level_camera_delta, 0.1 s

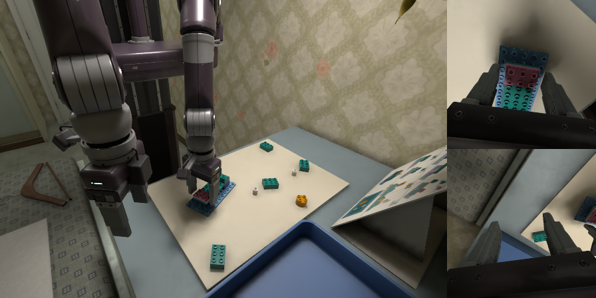R -158 298 265, 0 100 0, 10 0 99, 64. L -53 434 456, 0 100 -1, -85 0 53, 64. Base. Camera 1269, 1 53 85, 100 -1 0

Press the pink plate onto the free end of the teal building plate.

R500500500500500500500 L500500500500500500499 B500500500
